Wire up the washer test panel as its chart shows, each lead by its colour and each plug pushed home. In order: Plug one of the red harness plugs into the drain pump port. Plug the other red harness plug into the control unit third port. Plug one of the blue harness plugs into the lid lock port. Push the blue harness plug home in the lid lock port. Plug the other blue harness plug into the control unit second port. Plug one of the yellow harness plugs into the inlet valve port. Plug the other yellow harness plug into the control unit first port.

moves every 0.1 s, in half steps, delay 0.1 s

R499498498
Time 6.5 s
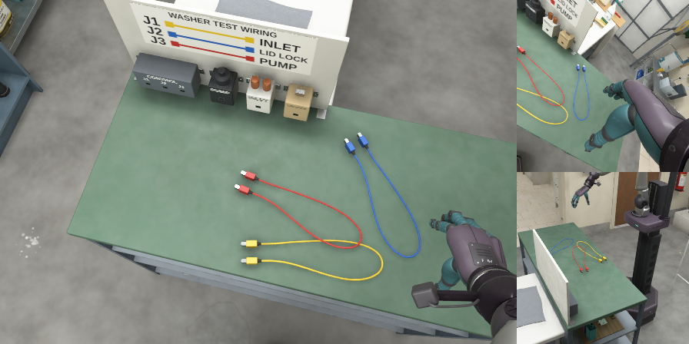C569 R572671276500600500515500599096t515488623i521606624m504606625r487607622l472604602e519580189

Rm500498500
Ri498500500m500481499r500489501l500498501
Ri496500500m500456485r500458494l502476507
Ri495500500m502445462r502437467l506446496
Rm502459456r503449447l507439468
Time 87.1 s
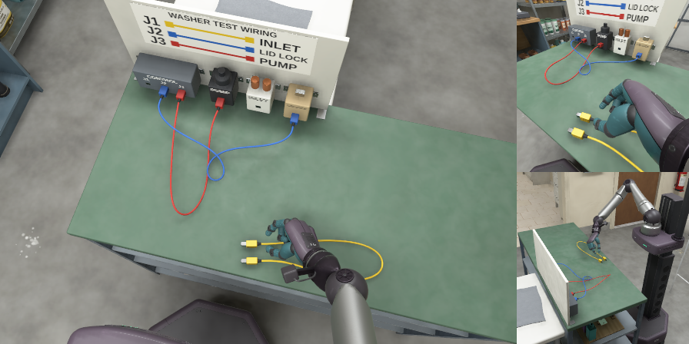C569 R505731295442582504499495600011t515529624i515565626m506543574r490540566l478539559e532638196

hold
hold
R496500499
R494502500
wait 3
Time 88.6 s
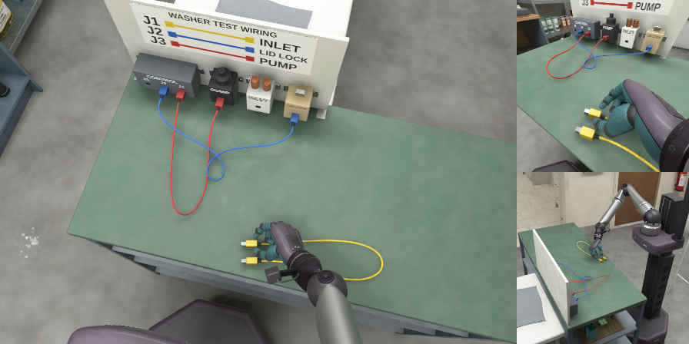C569 R497741295442582504499495600011t515529624i515565626m506543574r490540566l478539559e535646198

hold
R496504499
hold
Rt500504500i500495500
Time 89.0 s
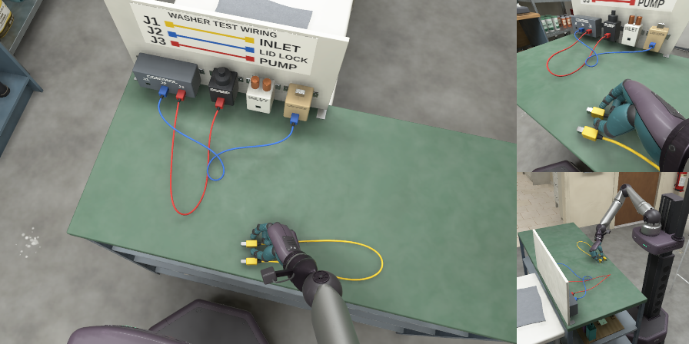C569 R496743295442582504499495600011t515529624i515565626m506543574r490540566l478539559e536648199

hold
Rt500504500i501494500
Rt500504500i501494500
Rt500499500i500498500
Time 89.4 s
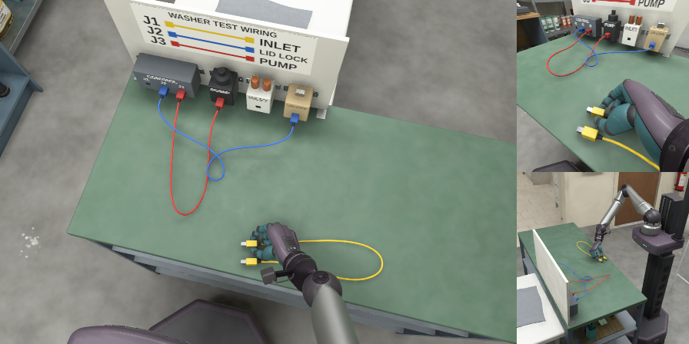C569 R495743295443582504499495600005t515532624i516560626m506543574r490540566l478539559e536648199

Rt500504499i500495498r500500499
Rt500508497i501491496m500500497r500500497l501500498
Rt500507498i501494498
Rt500505499i500497499m500500497r500500497l501500497
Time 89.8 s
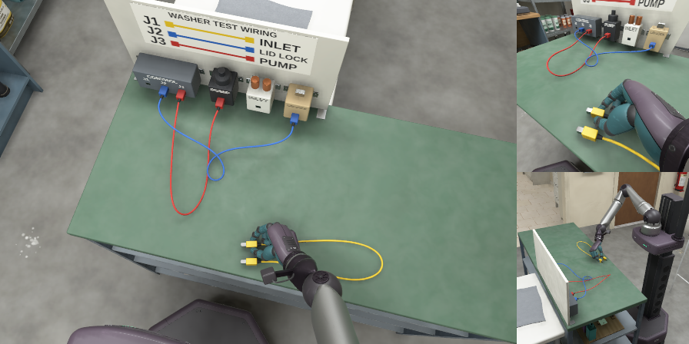C569 R495743295443582504499495600004t515532624i516558625m506544573r490540564l479539558e536648199

Rm500500497r500500497
Rm500500497l500500498
Ri501496499m500500497r500501498l500501498
hold
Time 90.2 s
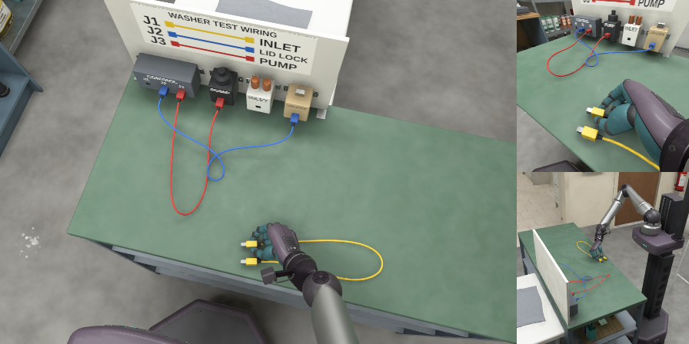C569 R495743295442582504499495600004t515532624i516559625m506544569r490540561l479540555e536648199

hold
R498484501t501508497i501492497m500500498r499501498l500500499
R498466501t501510497i501490497m500500497l500501498
R499442504t501511497i501489497r500501497
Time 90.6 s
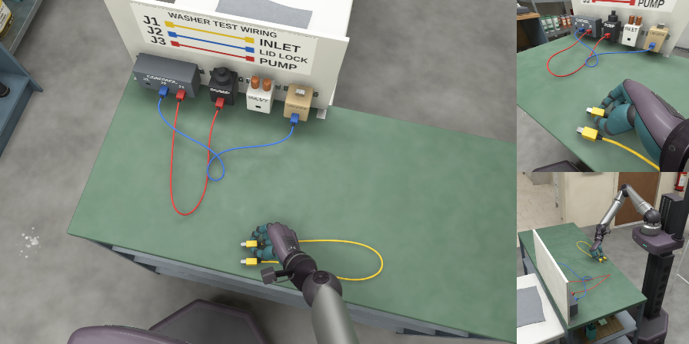C569 R495742295442582504499495600004t515533624i516558625m506544567r490541559l479541554e536648199

R500426511500502500500m500500497l500501498
R501420532494512500500m500501498r500501498
R500424553485522501500m500501498l500500499
R500440570477530502500
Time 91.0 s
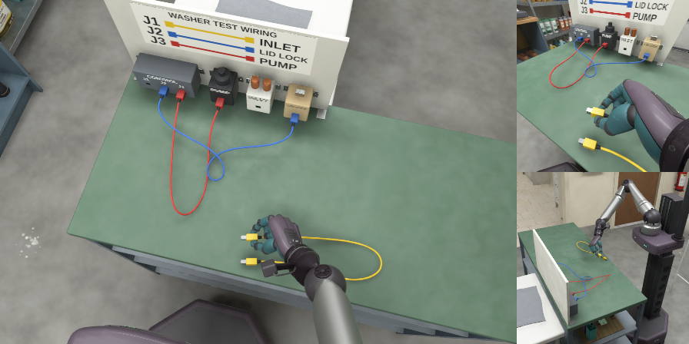C569 R496730298443582504502496600004t515533624i516558626m507545564r490542557l478542552e533638199

R500460572474534503500
R501478568472536504500
R503488561470536506500
R502494554470536506500
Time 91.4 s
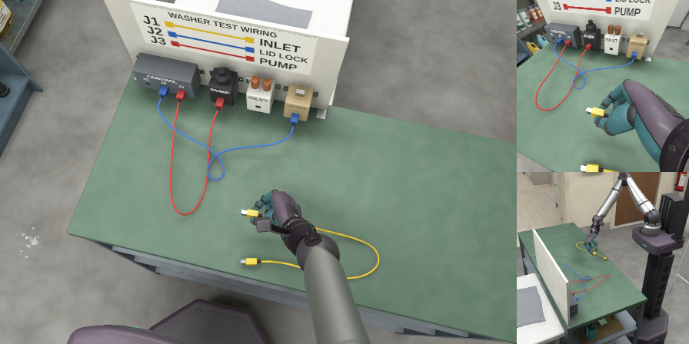C569 R496724310442581503521512597004t515533624i516558626m507545563r490542557l478542551e528622214

R501496551469536509500
R500498549470536511500
R500500549471536513500t502512496i502488495r500501499
R502500546471534513500t502511497i502490496
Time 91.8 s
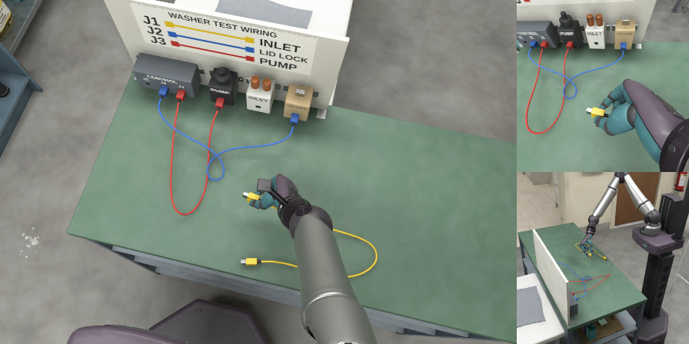C569 R497723319437578501539530587004t515533624i516558626m507545563r490543557l478542551e520612232

R502500546473534514500
R500500542474534516500
R500500542474536518500
R502502540473536518500
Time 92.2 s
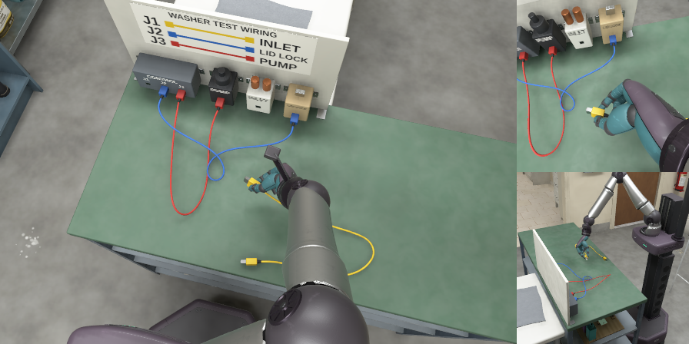C569 R497724327430572503552548571004t515533624i516558625m507545563r490543556l478542551e512607246

R502502540475536520500
R502502540476534521500
R501502538478534523500
R501502538479534525500
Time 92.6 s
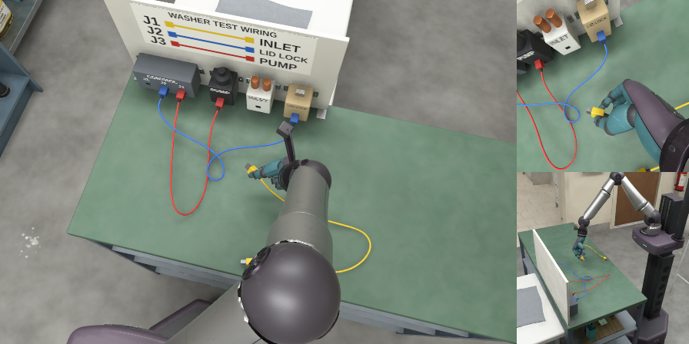C569 R497724334423563508558563552004t515533624i516558625m507545563r490543556l478542551e506607257

R498504537479536525500
R498502537482536526500
R498502537484536527500
R500502536485534529500
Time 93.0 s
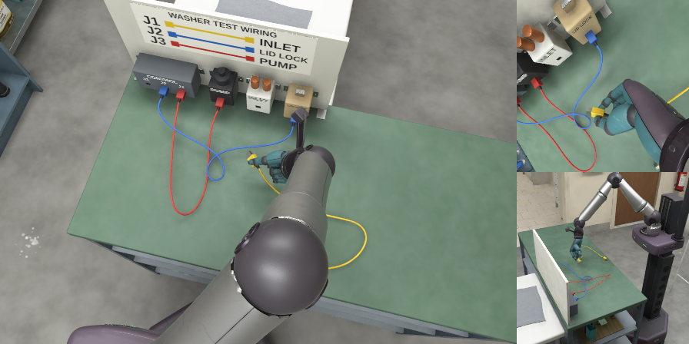C569 R497724341417553518556577531004t515533624i516559625m507545563r490543556l478542551e504610264

R500504536487534530500
R498506535487534530500
R498506535490536531500
R498506535492536531500
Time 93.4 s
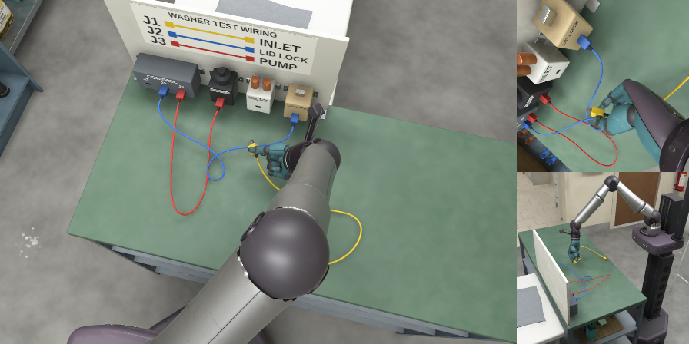C569 R497724348414540532546588515004t515533624i516559625m507545563r490543556l478542551e505615268

R498508537494536532500
R496512537494536532500
R496516537497536533500
R495518540497536533500
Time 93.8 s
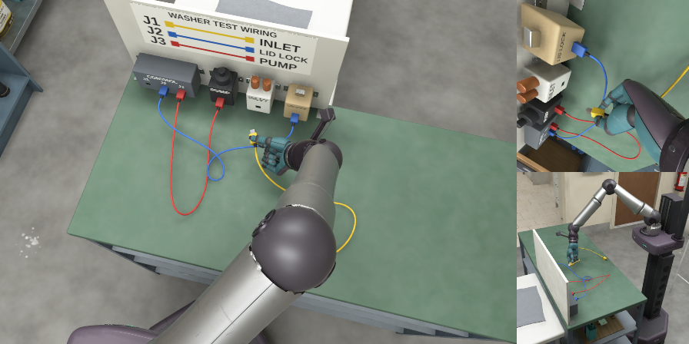C569 R497726355416526548531595503004t515533624i516559625m507545563r490543556l478542551e508620270

R497520544501536532500
R495524546500534530500
R496528548502532525500e528556507
R495530546503528520500t501510497i502488496
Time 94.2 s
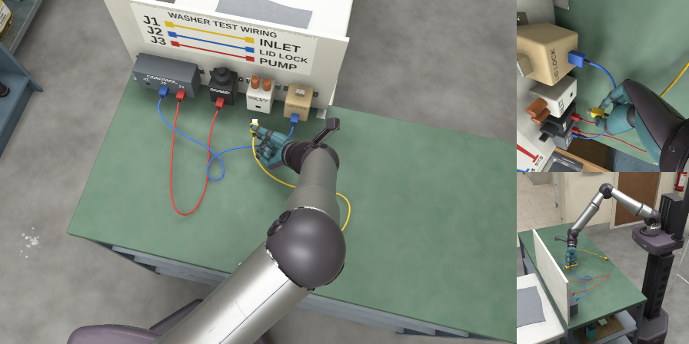C569 R496729364424511564513599498004t515533624i516559625m507545563r490543556l478542551e512628272

R497530544504524516500
R498526535501516510500
R497520529
R497512516501504502500
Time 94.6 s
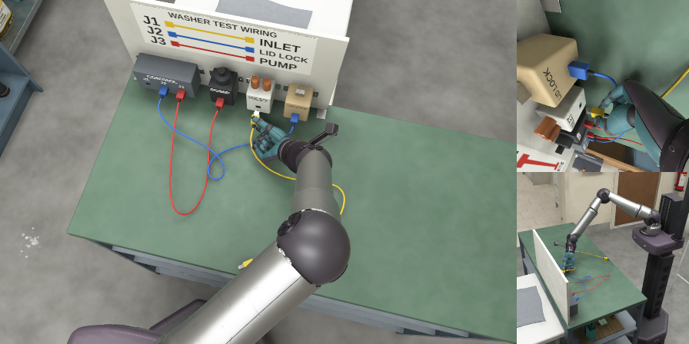C569 R496734371432504574504600499004t515533624i517558625m507545563r490543556l478542551e516637274

hold
hold
hold
hold
hold
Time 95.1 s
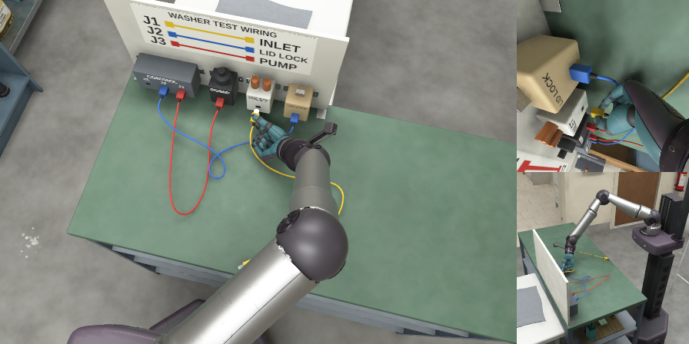C569 R496735373433503574504600499004t515533624i517558625m507545563r490543556l478542551e516639275

hold
R501498497
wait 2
R501498504498502501500
R501500510
R501500515498502501500
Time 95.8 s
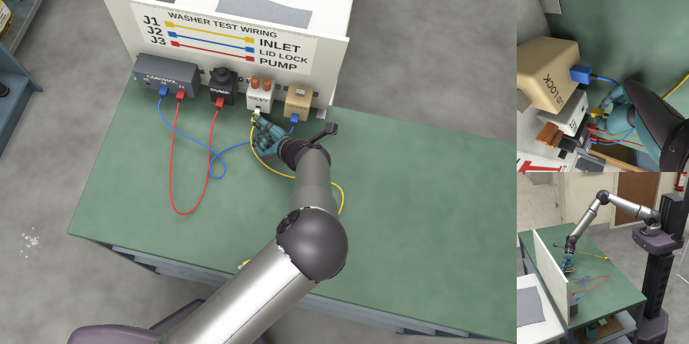C569 R497735373434504575503600498004t515533624i517558625m507545563r490543556l478542551e516639275

R500500513
R500496513
R502494512
hold
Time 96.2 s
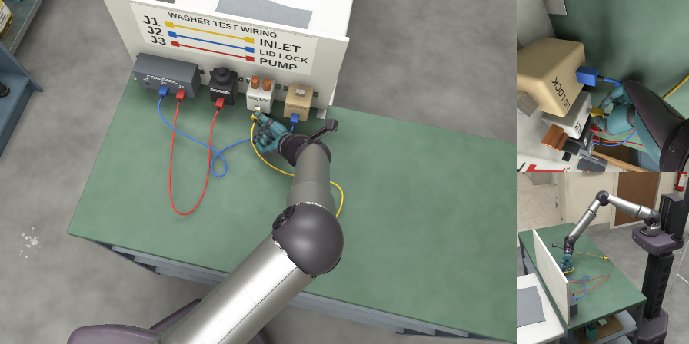C569 R497735376434504575503600497004t515533624i517558625m507545563r490543556l478542551e514640277

R502494506500500500500t501513496i501486495
Rt501515495i502484494
Rt502517494i503481493
Rt503520493i504479492
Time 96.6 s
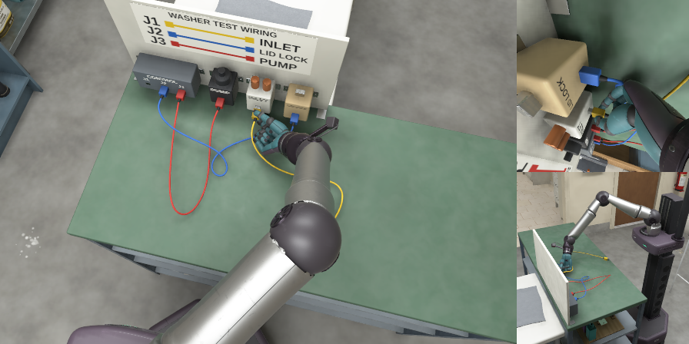C569 R497735376434504575503600497003t514534624i516558625m507545563r490543556l478542551e514640277

Rt503522492i504477490
R499494504498500501500t505532485i506466482
R504490511492502501500t505536481i504461477
R504486518485500501500
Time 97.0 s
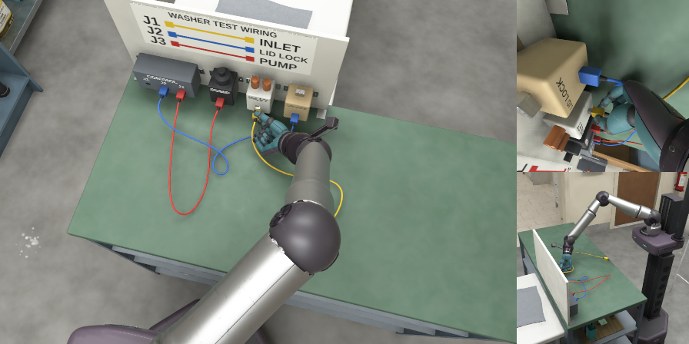C569 R497735376434505575503600496001t514536624i517559626m507545563r490543556l478542551e513640278

R503484520481500500500t506536481i508461477
R504482522479500501500
R504482524479502501500
R505482526480502503500
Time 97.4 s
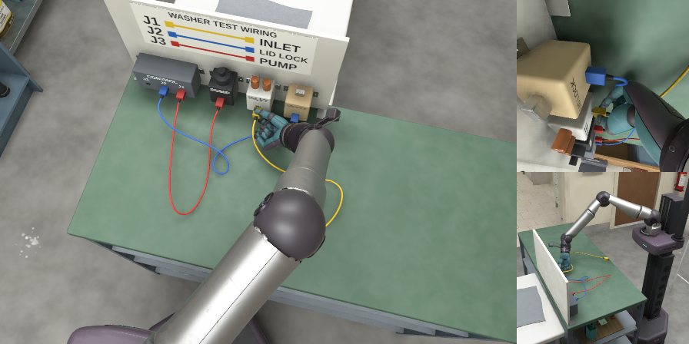C569 R498734378434513574501599484000t512538623i515561626m507545563r490543556l478542551e508638282

R506482528482502504500
R506484528487502505500
R506490521491502505500i509456475
R507494519
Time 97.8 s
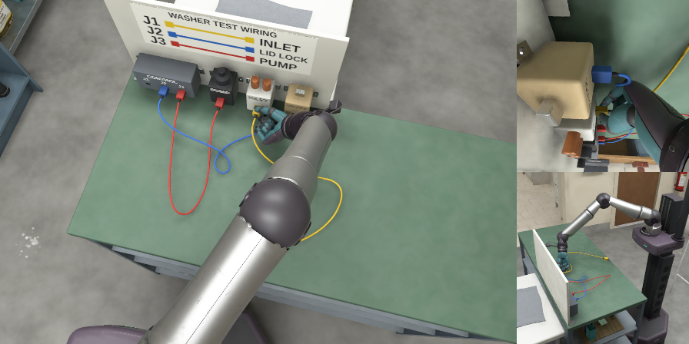C569 R498733380434519573499596474000t509542621i515564626m507545563r490543556l478542551e504639286

hold
hold
hold
R500498506t511528486i508457478
R498502501t510519492i507464484m500500502r500499502l501499501
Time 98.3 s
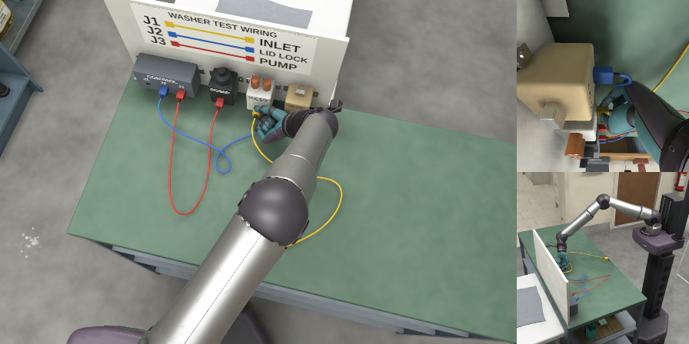C569 R499733381434519573496596471000t507543620i515564627m507545563r490543556l478542551e503640287

R497502499t508501500i502484494m500499504r500499504l501497503
Rt507488503i500499499m500497508r500496507l501498507
R503496497t508488503i500503499m500499509r500498507
R509492488t507489502r500499505l500500504
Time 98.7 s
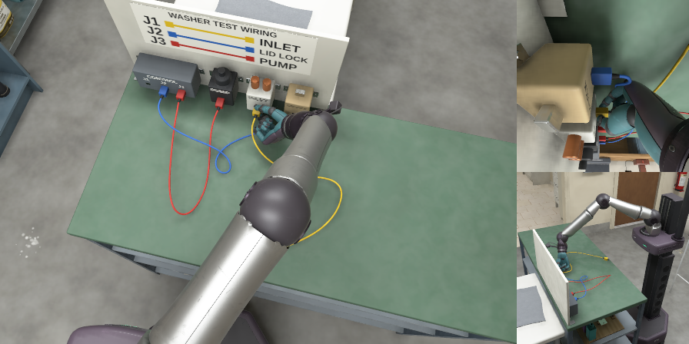C569 R498734381434519573497596472003t512535623i515563626m507543569r490540562l479539556e503639286

R518486472t506490502r500501503l500500502
R524478460t505491502i500501500m500501502r500500502
R525462444
R521442433t499501500
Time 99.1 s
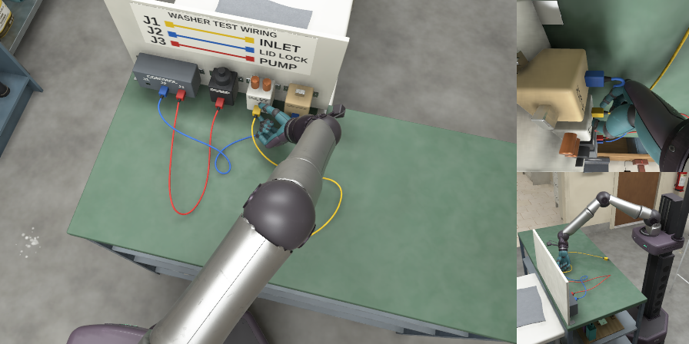C569 R501732376434519573497596472017t518525625i515568626m507544574r490540566l479539559e505637284

R510424428t498504499i500498499
R501416432t498504499i500498500
R497418439
R496430448
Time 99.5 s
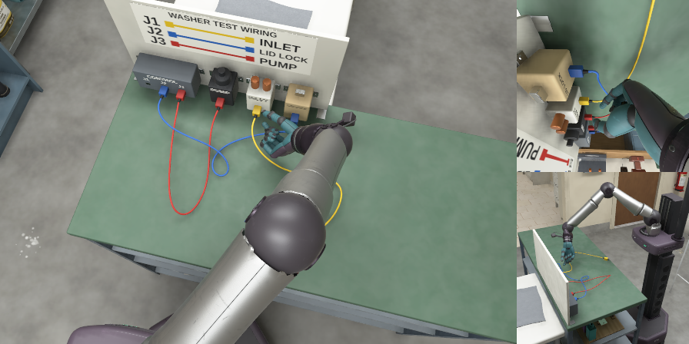C569 R503720365435519573497596473012t516527624i515565625m507544574r490540566l479539559e506624276

R497446461t499501500
R496462472
R498476482
hold
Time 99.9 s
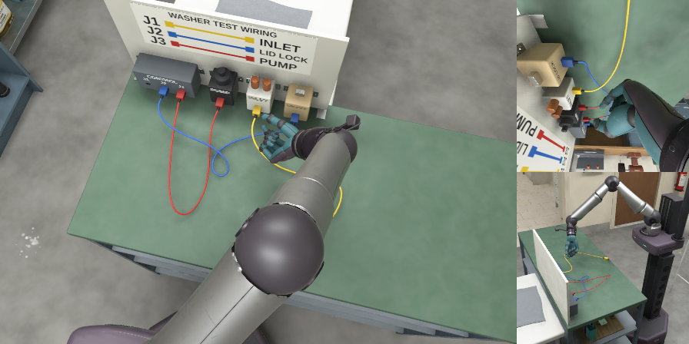C569 R502711359434519573497596473011t515528624i515565625m507544574r490540566l479539559e503615269

hold
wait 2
B500504500
B500516500
B499530500
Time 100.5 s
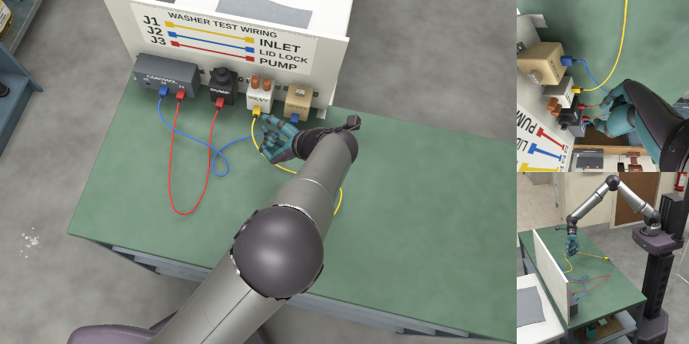C569 R502710358434519573497596473011t515528624i515565625m507544574r490540566l479539559e503613268

B499537500
B499532500
B500517500
hold
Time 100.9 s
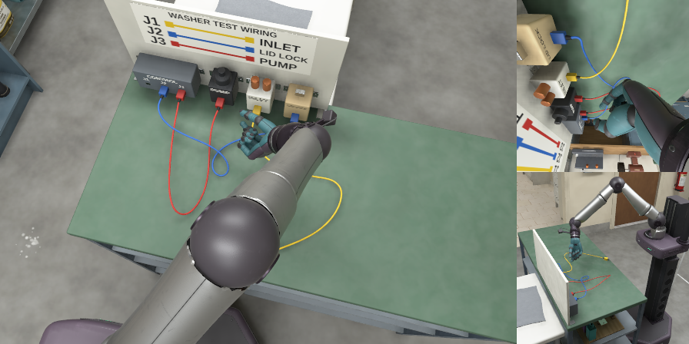C569 R488710361434519573497596472011t515528624i515565625m507544574r490540566l479539559e490613271

R511500496
hold
hold
hold
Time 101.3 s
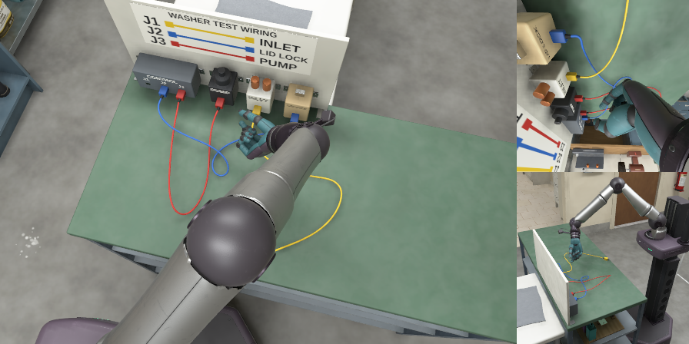C569 R489710361434519573497596473011t515528624i515565625m507544574r490540566l479539559e490613271

hold
hold
hold
R502502487493498498500
R505504473486496497500
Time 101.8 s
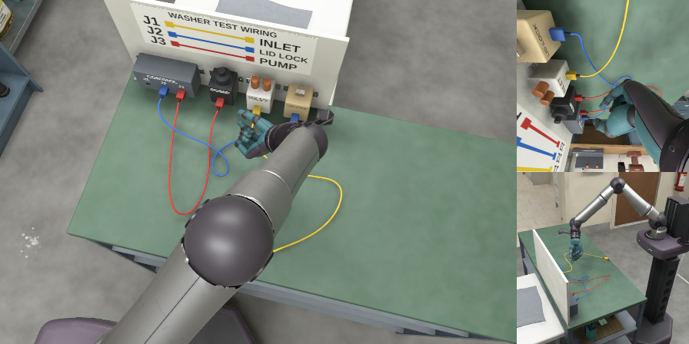C569 R488710361434519573497596473011t515528624i515565625m507544574r490540566l479539559e489613271

R507508455476492494500
R511512443469490492500
R514516431463486492500
R515518424459486491500
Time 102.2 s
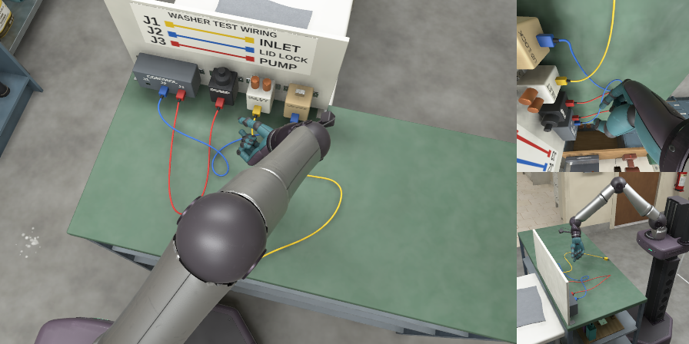C569 R489712355432528568501593462011t515528624i515565625m507544574r490540566l479539559e487612272

R516520420458484490500
R516520420455484488500
R518520419455484488500
R516520420455484488500
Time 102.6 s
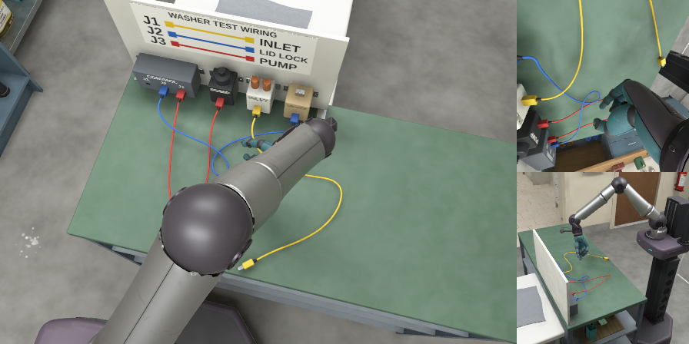C569 R492716342429547553509581442011t515528624i515565625m507544574r490540566l479539559e483611275

R515522418455484488500
R514522421456484490500
R514522421454484491500
R516522420454484491500
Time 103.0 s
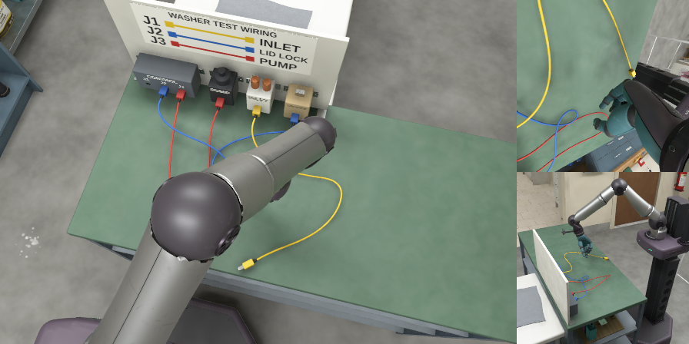C569 R494720328429562532520562424011t515528624i515565625m507544574r490540566l479539559e480612279

R514524421454484489500
R514524421455484488500
R512524421455484488500
R514524421455484488500
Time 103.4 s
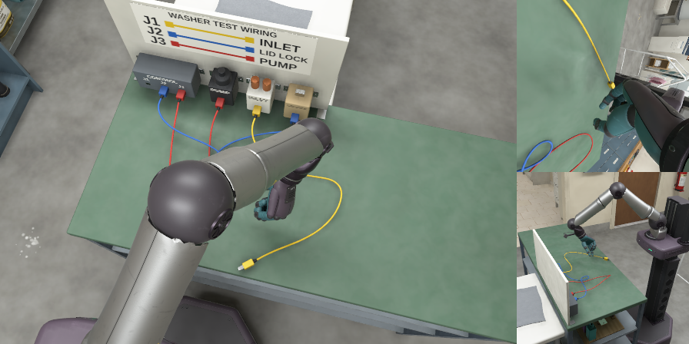C569 R497725314430571508530539413011t515528624i515565625m507544574r490540566l479539559e477616284

R514526421455484488500
R514526421456484490500
R513522429461486491500
R510520439466488493500
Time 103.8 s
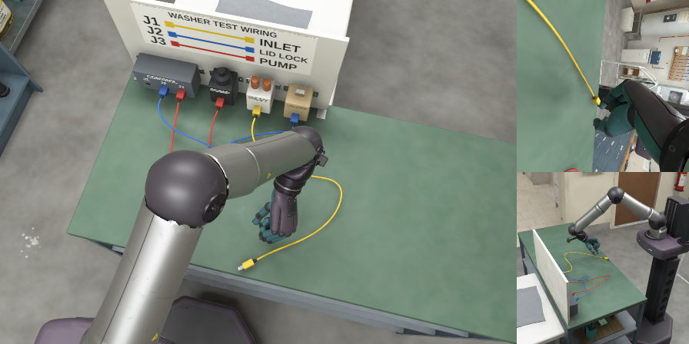C569 R500729299435574483540514409011t515528624i515565625m507544574r490540566l479539559e475622289

R507514455475490494500e496528518
R505510466481492494500e500522513
R503506480e500512506
R500502489495498498500
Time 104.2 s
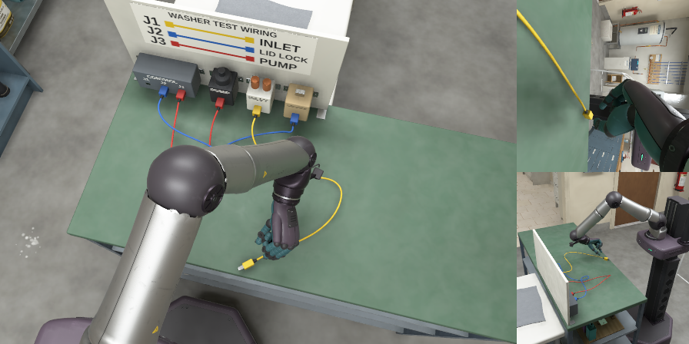C569 R501732290439572467545497411011t515528624i515565625m507544574r490540566l479539559e474627293

hold
hold
hold
R494512494499502503500
R485524488497502503500
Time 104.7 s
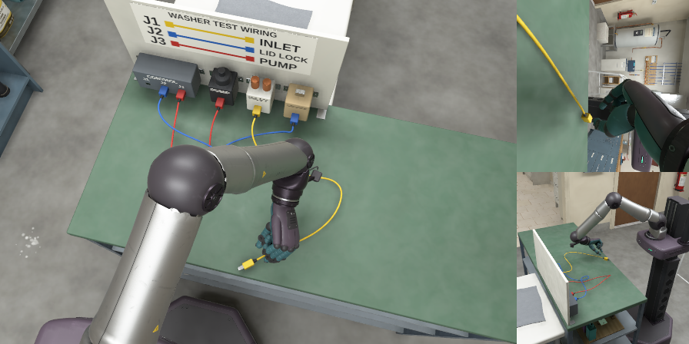C569 R501732289440572465546495411011t515528624i515565625m507544574r490540566l479539559e474627293

R474540482497502503500
R468546477497502503500
R467544478
R472538480
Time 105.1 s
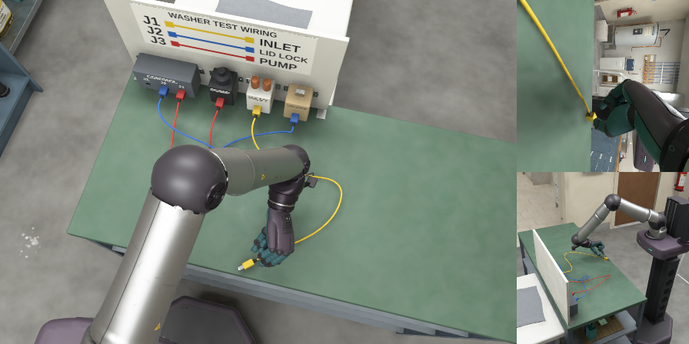C569 R498738287439570464545494411011t515528624i515565625m507544574r490540566l479539559e474630295

R478526485
R485516488
R491508493
hold
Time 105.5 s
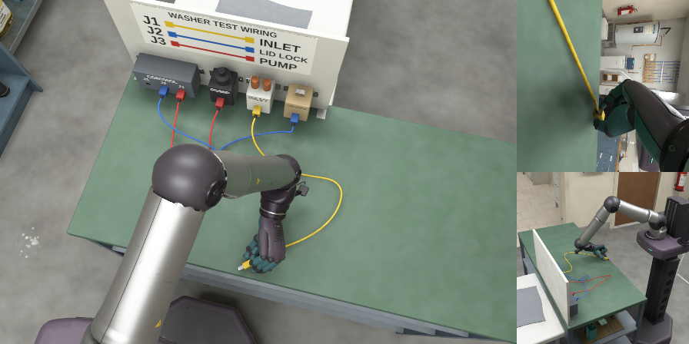C569 R494743284438570464545494411011t515528624i515565625m507544574r490540566l479539559e474633296

hold
Rt500505500i500495500
hold
Rt500505500i500495500
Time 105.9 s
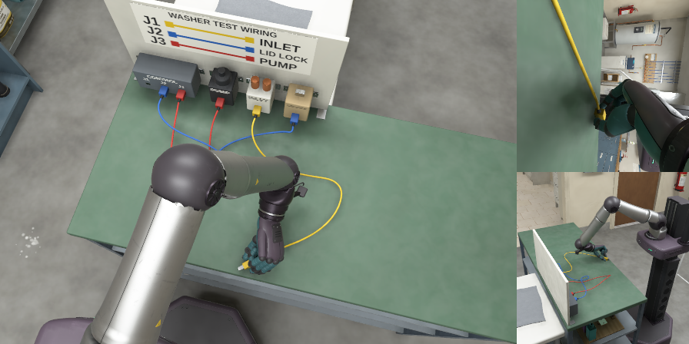C569 R493744284438570464545494411008t514531624i515562626m507544574r490540566l479539559e473633296

Rt501505500i501494500
Rt501502499i501497499
Rt501506498i501493498m500500498r500500499l500500499
Rt501510496i501490496m500500497r500500497l501500497
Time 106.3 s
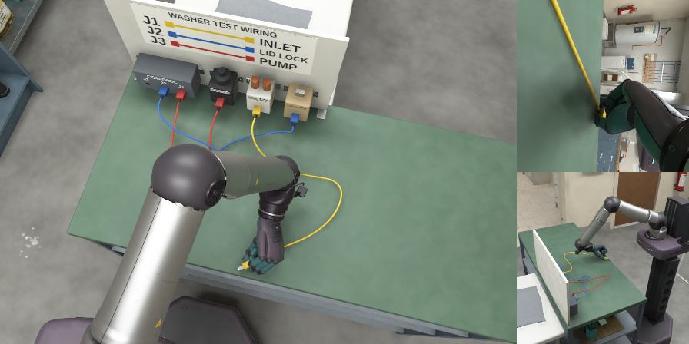C569 R493744284438570464545494411004t515533625i516560626m507544574r490540566l479539559e473633296

Rt501512496i501489496
Ri502489496m500500497r500500497
Rm500500497r500500497l500500498
Rm500500497l500500498
